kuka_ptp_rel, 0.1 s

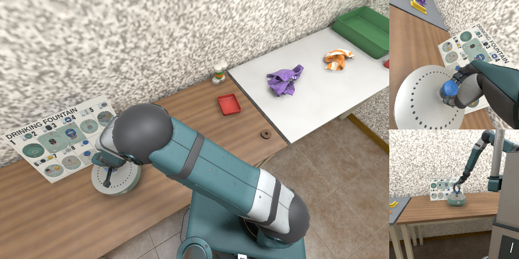R joints -77 52 102 -11 0, 180 580 144, 0 0 -100, 23 97 0, 37, tips 14 19 124, 21 71 125, 4 70 125. Torso joints 811. Base. Camera 4 183 923, 46 7 -88, 15 -99 0

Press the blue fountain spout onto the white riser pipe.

PTP_REL {A1 0.01, A2 0.61, A3 -0.54, A4 -0.02, A5 0.00}
GRIP(22.0)
